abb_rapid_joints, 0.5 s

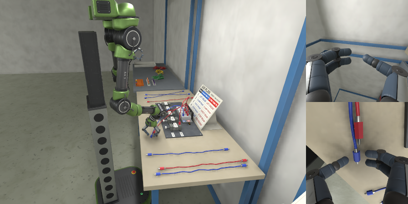R joints -17 -17 90 27 -101 51, 250 -127 13, -2 -7 -100, 82 -57 3, 35, tips 0 -27 129, 12 25 131, -12 25 130. L joints 74 13 115 63 -100 -57, 428 582 542, 96 -17 21, 22 3 -97, 24, tips 0 21 129, 12 -20 130, -12 -20 130. Torso joints 840. Base. Camera -149 -1193 804, 33 85 -40, 93 -36 0
T_ROB_R: MoveAbsJ [-16.7,-17.1,90.3,27.5,-100.7,51.5], vmax, fine, tool0;
T_ROB_R: g_MoveTo 34.9;
T_ROB_R: Set_thumb [0.0,-26.6,129.3];
T_ROB_R: Set_index [11.5,25.4,130.7];
T_ROB_R: Set_middle [-11.5,25.4,130.3];
T_ROB_L: MoveAbsJ [73.6,12.6,115.1,62.7,-99.8,-56.6], vmax, fine, tool0;
T_ROB_L: g_MoveTo 23.8;
T_ROB_L: Set_thumb [0.0,21.2,129.5];
T_ROB_L: Set_index [11.5,-20.0,130.3];
T_ROB_L: Set_middle [-11.5,-19.5,130.4];
Set_torso [839.7];
Set_base [0.0,0.0,0.0];

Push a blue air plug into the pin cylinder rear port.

T_ROB_R: MoveAbsJ [-16.7,-16.3,87.1,27.2,-98.4,50.3], vmax, fine, tool0;
T_ROB_R: g_MoveTo 16.8;
T_ROB_R: Set_thumb [0.0,-18.4,129.5];
T_ROB_R: Set_index [11.5,15.3,130.7];
T_ROB_R: Set_middle [-11.5,15.9,130.7];
T_ROB_L: MoveAbsJ [73.5,12.6,115.1,62.7,-99.8,-56.6], vmax, fine, tool0;
T_ROB_L: g_MoveTo 23.7;
T_ROB_L: Set_thumb [0.0,21.2,129.4];
T_ROB_L: Set_index [11.5,-20.4,130.2];
T_ROB_L: Set_middle [-11.5,-19.7,130.2];
Set_base [0.0,-0.1,0.0];
